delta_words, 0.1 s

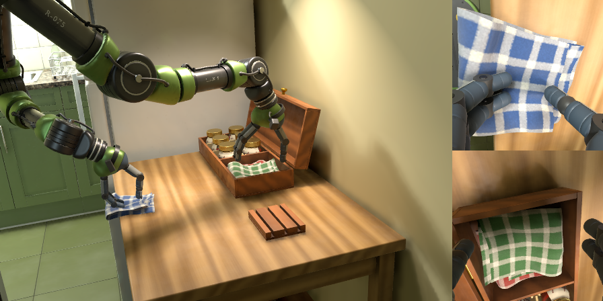R 66 423 1160, -21 98 0, -95 -21 -22, 116, tips 0 -67 146, 12 66 147, -12 66 147. L -295 497 1098, 28 96 8, 92 -29 28, 34, tips 0 26 146, 12 -25 147, -12 -25 147. Base. Camera 522, -2 33 94, 100 7 0

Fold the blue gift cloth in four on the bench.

R right 0 close 1t500500500i500500500m500500500 L left 2 down 1 near 1 tipaway 0 open 3t500500500i500498501m500498501 B500500500
